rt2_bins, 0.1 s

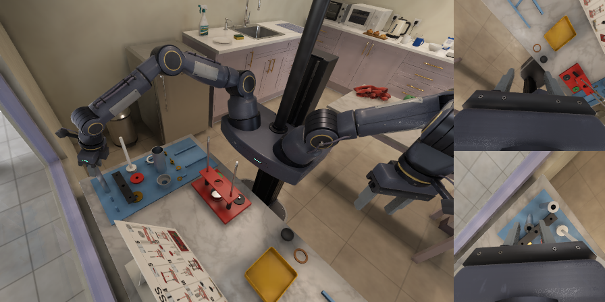R 695 -290 149, 18 -15 -97, -64 -77 0, 40. L 253 441 365, 0 0 -100, 65 -76 0, 63. Base. Camera 713 362 762, -53 -48 -70, -73 67 9

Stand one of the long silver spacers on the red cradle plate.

0 128 128 127 128 128 128 163 128 128 128 128 128 128 109 128 128 128
